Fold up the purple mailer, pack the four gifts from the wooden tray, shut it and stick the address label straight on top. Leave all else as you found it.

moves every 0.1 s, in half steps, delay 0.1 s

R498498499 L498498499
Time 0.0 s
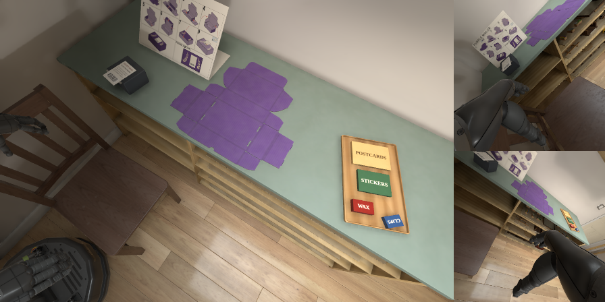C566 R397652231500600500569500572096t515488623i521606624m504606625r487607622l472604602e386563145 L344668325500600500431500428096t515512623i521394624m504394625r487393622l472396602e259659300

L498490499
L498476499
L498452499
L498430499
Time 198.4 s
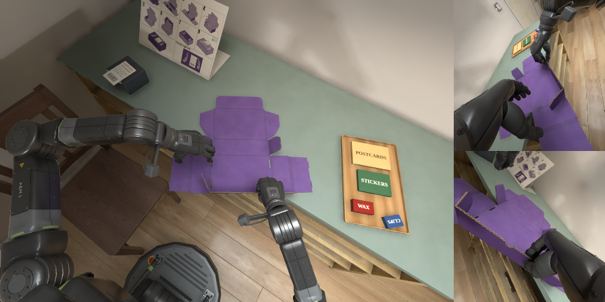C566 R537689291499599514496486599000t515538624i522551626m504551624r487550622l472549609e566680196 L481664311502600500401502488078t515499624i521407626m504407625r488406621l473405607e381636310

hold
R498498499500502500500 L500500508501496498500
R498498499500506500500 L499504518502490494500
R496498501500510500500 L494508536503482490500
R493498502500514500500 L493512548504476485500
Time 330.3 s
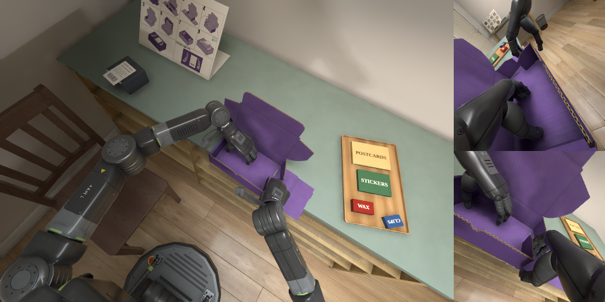C566 R542693293495599510558495581043t515518625i521575625m504576625r488576621l473578609e565677203 L520698329502600500414501550077t515499624i521407625m504407625r487406622l472406608e433651307

R479496517499500502500
R505498495
R534498476
R557496460 Lm499491501
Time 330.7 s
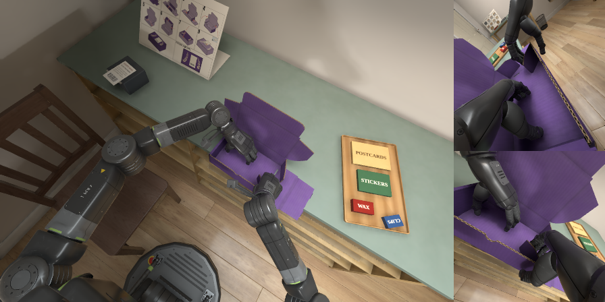C566 R537692296494599509558496581043t515518625i521576625m504576625r488576621l473578609e562676208 L520698329501600500414501550077t515499624i521407625m504407625r487406622l472406608e433651307

R567496454i501500500
R569496463e529486442 Lt497500499
R566498481i500499500
R562498509
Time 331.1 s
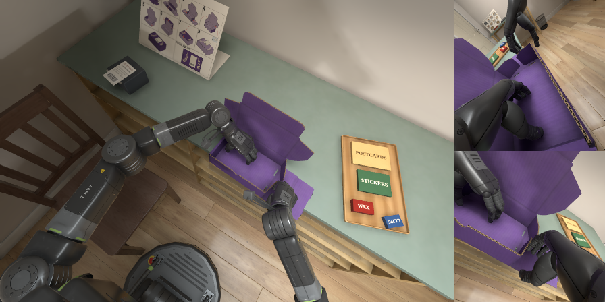C566 R550692288494599509558496581043t515518625i522576626m504576625r488576621l473578609e568675197 L520698329501600500414501550077t515499624i521407625m504407625r487406622l472406608e433651307

R555500534
R543498547
R523500550 Lt498500501
R495502546
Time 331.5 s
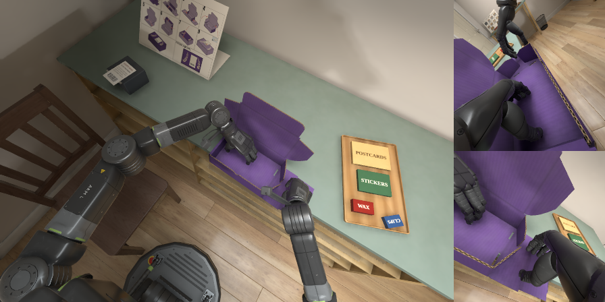C566 R561691293493599509558496581043t515518625i521575625m504576625r488576621l473578609e569673197 L520698329502600500414501550078t515500624i521407625m504407625r487406622l472406608e432651307

R474504542
R460502539500500500500
R457502536 Lt499500500m499490501
R455504533501500502500
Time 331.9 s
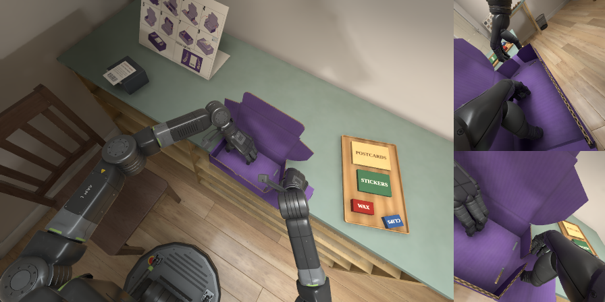C566 R557692301493599509558497581043t514518625i521575625m504576625r488576621l473578609e565673205 L520698329501600500414501550077t515499625i521407625m504407625r487406622l472406608e433651307

R458502530503500503500
R461502528505500505500t501500500
R466500526i500501500e488500521
R472500519503500503500e491498516
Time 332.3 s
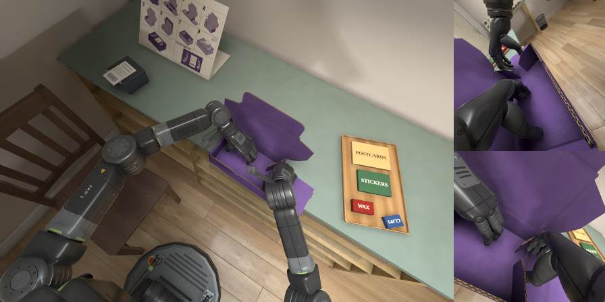C566 R549692308491599511558497581043t514518625i521575625m504576625r488576621l473578609e561674212 L520698329501600500414501550077t515499625i521407625m504407625r487406622l472406608e433651307

R482500514t501500499
Lm499489501
Rt501500500
R508498492t501499500
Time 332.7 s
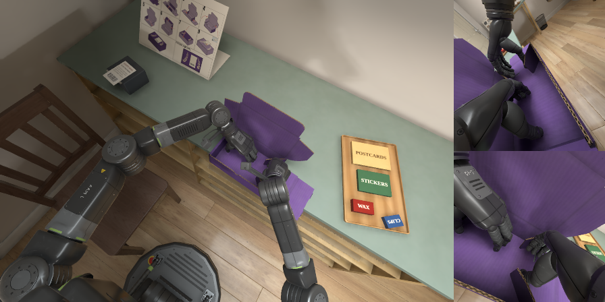C566 R545693311490599512558496581043t515518624i521576625m504576625r488576621l473578609e560674215 L520698329501600500414501550077t515499625i521407625m504407625r487406622l472406608e433651307

R521496483
R542496470497500497500t501499500
R555494461
R562492455497500497500i500499500
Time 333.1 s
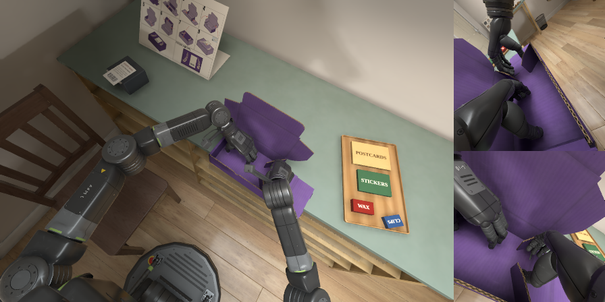C566 R549692308490599511558496581043t515518624i521576625m504576625r488576621l473578609e562674212 L520698329501600500414501550077t515499625i521407625m504407625r487406622l472406608e433651307

R560492457497500497500 Lt499501499
R550494464497500495500t499500500
R534498476
R516498488
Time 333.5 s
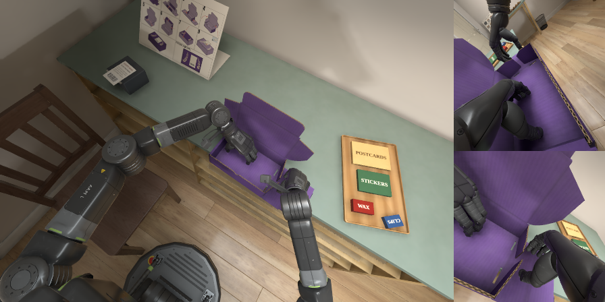C566 R560691299493599510558496581043t516518624i521575625m504576625r488576621l473578609e567673203 L520698329501600500414501550078t515499624i521407625m504407625r487406622l472406608e433651307

Ri500501500 Lm498490501
R500500500
Lt499501501
hold
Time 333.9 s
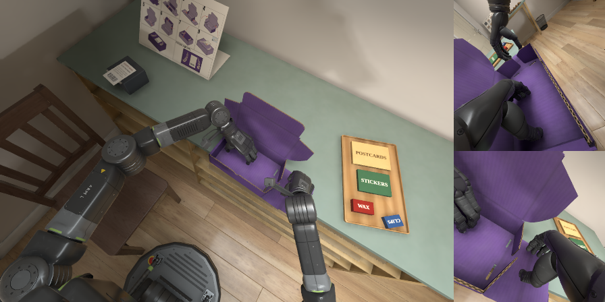C566 R563691298494599509558496581043t515518624i521576625m504576625r488576621l473578609e568673201 L520698329502600500414501550078t515500624i521407625m504407625r487406622l472406608e432651307

hold
Lt500501500
R498500499 Lm498489501
hold
hold
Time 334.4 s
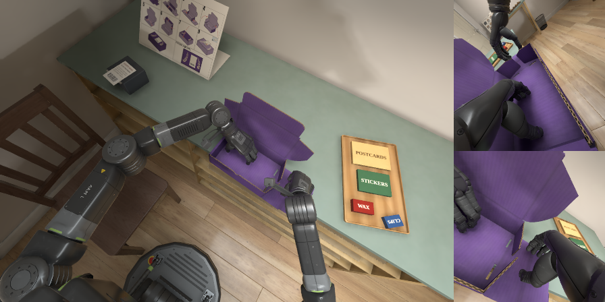C566 R562691298494599509558496581043t515518624i521576625m504576625r488576621l473578609e568673201 L520698329501600500414501550077t515499625i521407625m504407625r487406622l472406608e433651307

hold
R497500489501500498500t500494500i500506500m500506500r500506500l500506500
R492502477504500495500t500488500i500511500m500511500r500512500l500512500 Lt500502500
R485506458507498491500t500484500i500515500m500515500r500516500l500511499e512506456
R478508444508498488500t500483500i500517500m500517500r500517500l500510497 Lm499488501
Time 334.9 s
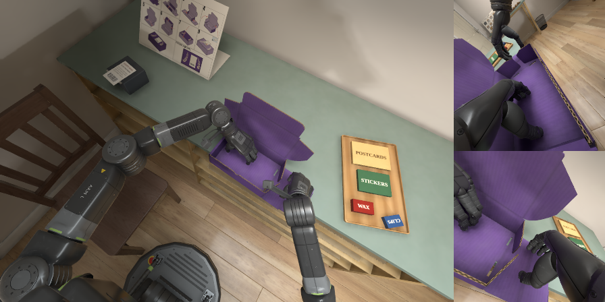C566 R562691295495599510558494581055t515512624i521582626m504582625r488582621l473585609e568673199 L520698329501600500414501551077t515499625i521407625m504407625r487406622l472406608e433651307

R473510432510498486500t500483499i500517499m500517500r500517500l500510496 Lt500502499
R472512430510498486500t500483497i500516496m500517498r500514499l499516492
R475514433513496485500t500484494i500515493m500517494r500516495l499519489
R482516439515494483500t500484492i500516491m500517491r500514493l499518488
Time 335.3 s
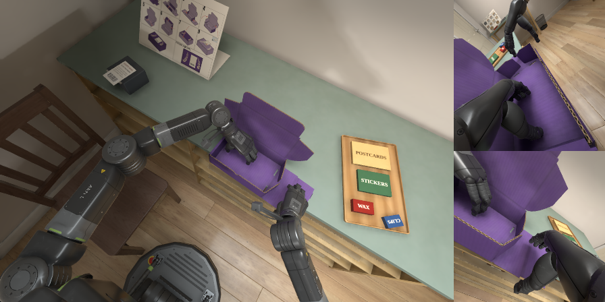C566 R557693283504598517556483581096t515490623i521604624m504604625r487604621l473598605e571676186 L520698329501600500414501550078t515499624i521407625m504407625r487406622l472406608e433651307

R493520452519494483500t501483490i500516489m500517488r500514491l498517486
R503524466524492482500t499485489i500516488m500515489r500513490l497515485
R510530478528490481500t500490491m500510492
R515532483531488480500r500508493 Lt500502500
